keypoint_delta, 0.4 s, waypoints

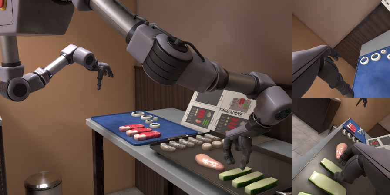R 274 342 817, 0 100 0, -52 0 86, 29, tips 16 25 125, 22 69 125, 5 69 125, -12 42 57, -28 39 52. L -212 173 1463, 5 88 48, -40 45 -80, 96, tips 15 12 123, 26 -105 124, 5 -106 125, -16 -106 122, -40 -102 103. Base. Camera 1261, 0 17 98, 100 0 0

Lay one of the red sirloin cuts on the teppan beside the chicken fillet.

R501478500501500497496500505t500499500i500501500m500500500r500498508l500498506 L500500500 B500500500
